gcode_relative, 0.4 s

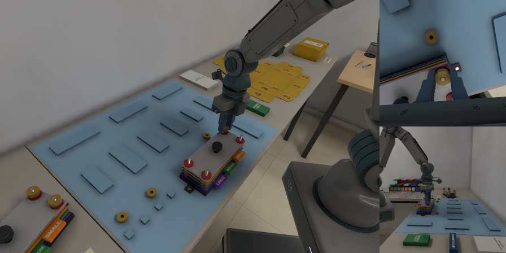R 371 -215 86, 0 0 -100, -76 -65 0, 23. Base. Camera 483 361 543, 0 -77 -63, -99 -8 9

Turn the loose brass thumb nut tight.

G91 G1 X0.0 Y0.0 Z0.0 A0.0 B0.0 C-51.4 S13.1
